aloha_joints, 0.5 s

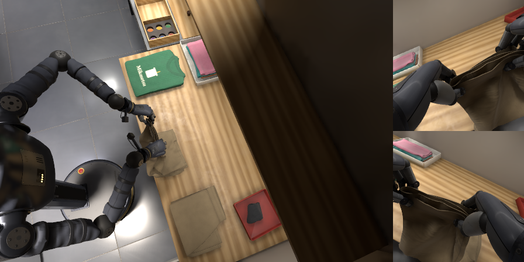R joints 35 8 -49 93 17 -68 51, 557 75 966, 0 34 -94, 99 16 6, 0, tips 14 44 122, 22 56 125, 3 57 125, -12 51 121, -27 53 109. L joints 48 58 -71 111 33 -47 77, 538 195 962, 7 -34 -94, -100 -8 -5, 0, tips 18 -43 123, 20 -58 126, 3 -52 124, -13 -49 122, -27 -51 109. Torso joints 811. Base. Camera 594 -261 2136, 15 29 -95, 97 -25 7
[0.835, 1.014, -1.237, 1.944, 0.574, -0.820, 1.345, 0.00, 0.018, -0.043, 0.123, 0.020, -0.058, 0.126, 0.003, -0.052, 0.124, -0.013, -0.049, 0.122, -0.027, -0.051, 0.109, 0.610, 0.133, -0.854, 1.623, 0.288, -1.190, 0.885, 0.00, 0.014, 0.044, 0.122, 0.022, 0.056, 0.125, 0.003, 0.057, 0.125, -0.012, 0.051, 0.121, -0.027, 0.053, 0.109, 0.811, 0.000, 0.000, 0.000]

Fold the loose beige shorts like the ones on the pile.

[0.835, 1.018, -1.236, 1.947, 0.577, -0.821, 1.344, 0.00, 0.021, -0.078, 0.101, 0.020, -0.031, 0.114, 0.005, -0.043, 0.120, -0.013, -0.049, 0.122, -0.027, -0.051, 0.109, 0.613, 0.137, -0.854, 1.627, 0.292, -1.193, 0.886, 0.00, 0.021, 0.078, 0.101, 0.019, 0.034, 0.114, 0.005, 0.045, 0.120, -0.012, 0.051, 0.121, -0.027, 0.053, 0.109, 0.761, 0.000, 0.000, 0.000]
